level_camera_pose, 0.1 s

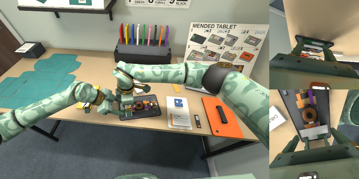R -35 492 299, 0 100 1, 15 1 -99, 110. L -70 514 295, 66 75 10, -14 0 99, 64. Base. Head -4 52. Camera 536, 0 78 62, 100 0 0
R491623325500600501515501401110 L482628324566575510486500599064 B500500500 E500500

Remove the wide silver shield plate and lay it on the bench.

R491623325500600501514501401110 L483631324564576510486500599064
